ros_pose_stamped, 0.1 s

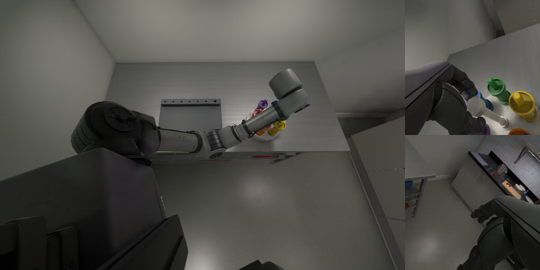R 486 -386 1225, 0 0 -100, 100 0 0, 96, tips 15 -12 123, 26 105 124, 5 106 125, -16 106 122, -40 102 103. L 640 256 1065, -1 -1 -100, -97 -24 1, 40, tips 15 -19 124, 23 -74 126, 5 -74 125, -11 -40 65, -27 -37 59. Base. Head 69 69. Camera 180 52 1613, 13 34 -93, 93 -36 0
right_pose: {position: {x: 0.4857, y: -0.3860, z: 1.2252}, orientation: {x: 0.707, y: 0.707, z: 0.000, w: 0.000}}
right_gripper: {position: 0.0960}
right_thumb: {thumb_x: 0.0150, thumb_y: -0.0121, thumb_z: 0.1231}
right_index: {index_x: 0.0259, index_y: 0.1054, index_z: 0.1244}
right_middle: {middle_x: 0.0050, middle_y: 0.1063, middle_z: 0.1253}
right_ring: {ring_x: -0.0161, ring_y: 0.1062, ring_z: 0.1217}
right_little: {little_x: -0.0397, little_y: 0.1020, little_z: 0.1032}
left_pose: {position: {x: 0.6398, y: 0.2560, z: 1.0654}, orientation: {x: 0.788, y: -0.615, z: 0.001, w: 0.006}}
left_gripper: {position: 0.0395}
left_thumb: {thumb_x: 0.0146, thumb_y: -0.0194, thumb_z: 0.1240}
left_index: {index_x: 0.0229, index_y: -0.0742, index_z: 0.1255}
left_middle: {middle_x: 0.0050, middle_y: -0.0737, middle_z: 0.1251}
left_ring: {ring_x: -0.0113, ring_y: -0.0402, ring_z: 0.0653}
left_little: {little_x: -0.0270, little_y: -0.0374, little_z: 0.0593}
base: {forward: 0.0000, left: 0.0000, turn_left: 0.000}
head: {pan: 1.199, tilt: 1.199}

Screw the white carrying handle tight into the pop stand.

right_pose: {position: {x: 0.4858, y: -0.3860, z: 1.2253}, orientation: {x: 0.707, y: 0.707, z: 0.000, w: 0.000}}
left_pose: {position: {x: 0.6407, y: 0.2557, z: 1.0654}, orientation: {x: 0.905, y: -0.426, z: -0.003, w: 0.002}}
left_gripper: {position: 0.0397}
left_thumb: {thumb_x: 0.0144, thumb_y: -0.0195, thumb_z: 0.1240}
left_index: {index_x: 0.0234, index_y: -0.0745, index_z: 0.1251}
left_middle: {middle_x: 0.0050, middle_y: -0.0745, middle_z: 0.1256}
left_ring: {ring_x: -0.0115, ring_y: -0.0401, ring_z: 0.0654}
left_little: {little_x: -0.0273, little_y: -0.0374, little_z: 0.0594}
